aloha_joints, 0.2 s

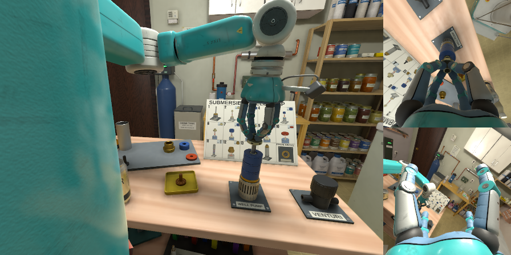R joints 75 13 -2 122 64 -84 125, 370 14 598, 31 95 -7, 91 -32 -25, 126, tips 0 -73 123, 72 0 123, 0 72 123, -72 0 123. L joints 56 65 -47 113 -97 99 -59, 424 302 175, 0 2 -100, -43 -90 -2, 10, tips 0 12 123, 11 0 123, 0 -12 124, -12 0 123. Torso joints 432. Base. Head 60 19. Camera 124 81 309, 48 82 -33, 86 -51 0
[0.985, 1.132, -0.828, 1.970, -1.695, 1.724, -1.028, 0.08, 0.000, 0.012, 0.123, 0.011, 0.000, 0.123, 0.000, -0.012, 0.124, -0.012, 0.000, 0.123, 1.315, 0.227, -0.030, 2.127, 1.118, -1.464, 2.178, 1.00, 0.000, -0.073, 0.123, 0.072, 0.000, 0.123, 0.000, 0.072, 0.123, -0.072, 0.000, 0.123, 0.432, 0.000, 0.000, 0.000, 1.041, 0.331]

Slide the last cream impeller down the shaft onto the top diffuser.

[0.983, 1.131, -0.830, 1.972, -1.697, 1.722, -1.027, 0.00, 0.000, 0.001, 0.117, -0.004, 0.000, 0.115, 0.000, 0.005, 0.114, 0.004, 0.000, 0.114, 1.315, 0.227, -0.030, 2.127, 1.118, -1.464, 2.178, 1.00, 0.000, -0.073, 0.123, 0.072, 0.000, 0.123, 0.000, 0.072, 0.123, -0.072, 0.000, 0.123, 0.432, 0.000, 0.000, 0.000, 1.041, 0.331]
